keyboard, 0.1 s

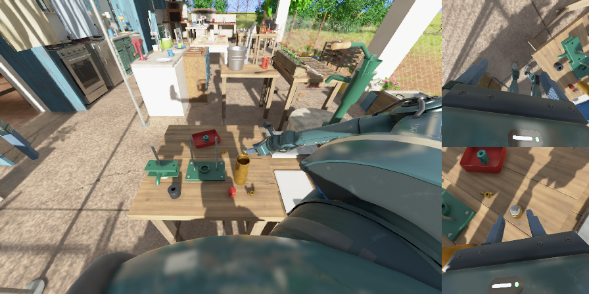R 154 509 529, -50 70 51, 72 0 69, 46. L -485 244 201, 0 100 0, 82 0 58, 110. Base. Head -35 43. Camera 574, 0 69 73, 100 0 0

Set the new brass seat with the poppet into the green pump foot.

-
